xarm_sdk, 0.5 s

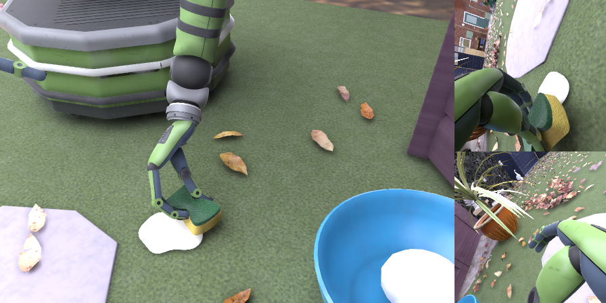R 656 -154 306, 53 74 -41, 79 -61 -8, 118, tips 15 -28 141, 23 110 144, 6 110 144. L 661 84 50, 54 28 -80, -46 89 0, 41, tips 15 -8 146, 24 -65 145, 6 -63 145. Camera 1163 49 559, -77 16 -61, 22 97 -3
right.set_servo_cartesian([655.8, -154.2, 306.2, -168.7, -65.0, 42.0])
right.set_gripper_position(850)
right.move_thumb(15.1, -27.7, 140.8)
right.move_index(23.2, 110.2, 143.8)
right.move_middle(6.2, 110.4, 143.8)
left.set_servo_cartesian([660.7, 83.6, 49.6, 179.9, 37.1, -152.9])
left.set_gripper_position(295)
left.move_thumb(14.9, -8.0, 145.9)
left.move_index(23.7, -64.7, 144.9)
left.move_middle(6.4, -63.3, 144.7)

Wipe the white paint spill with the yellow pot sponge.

right.set_servo_cartesian([655.8, -154.1, 306.2, -168.9, -65.1, 42.1])
left.set_servo_cartesian([663.3, 72.3, 28.0, 183.7, 37.0, -151.1])
left.set_gripper_position(191)
left.move_thumb(14.9, -11.2, 146.0)
left.move_index(23.2, -60.3, 143.6)
left.move_middle(6.3, -60.4, 143.7)
